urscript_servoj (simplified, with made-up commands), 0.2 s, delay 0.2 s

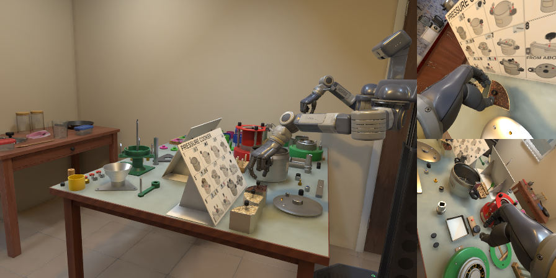R joints 92 84 -56 108 108 -89 -19, 369 -339 292, 0 0 -100, 79 61 0, 6, tips 15 32 125, 16 61 125, 6 44 74, -10 40 66, -22 39 59. L joints 64 89 -98 98 51 -76 84, 524 371 128, 0 0 -100, -74 -68 0, 30, tips 15 -24 124, 24 -69 125, 7 -70 126, -10 -40 66, -22 -39 60. Torso joints 557. Base. Camera 369 1457 493, 32 -92 -21, -94 -33 4
right: servoj([1.6144, 1.4609, -0.9839, 1.8874, 1.8894, -1.5514, -0.3267])
right: rq_move(240)
right: set_thumb([0.015, 0.032, 0.125])
right: set_index([0.016, 0.061, 0.125])
right: set_middle([0.006, 0.044, 0.074])
right: set_ring([-0.010, 0.040, 0.066])
right: set_little([-0.022, 0.039, 0.059])
left: servoj([1.1225, 1.5507, -1.7076, 1.7120, 0.8822, -1.3221, 1.4629])
left: rq_move(175)
left: set_thumb([0.015, -0.024, 0.124])
left: set_index([0.024, -0.069, 0.125])
left: set_middle([0.007, -0.070, 0.126])
left: set_ring([-0.010, -0.040, 0.066])
left: set_little([-0.022, -0.039, 0.060])
set_torso([0.557])
set_base([0.000, 0.000, 0.0000])

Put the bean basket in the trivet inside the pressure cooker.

right: servoj([1.6144, 1.4590, -0.9860, 1.8881, 1.8874, -1.5501, -0.3274])
right: set_index([0.015, 0.062, 0.125])
right: set_middle([0.006, 0.043, 0.074])
right: set_little([-0.021, 0.039, 0.059])
left: servoj([1.1145, 1.5428, -1.7346, 1.7055, 0.8672, -1.3028, 1.4814])
left: set_thumb([0.015, -0.025, 0.124])
left: set_middle([0.007, -0.070, 0.125])
left: set_little([-0.021, -0.039, 0.060])
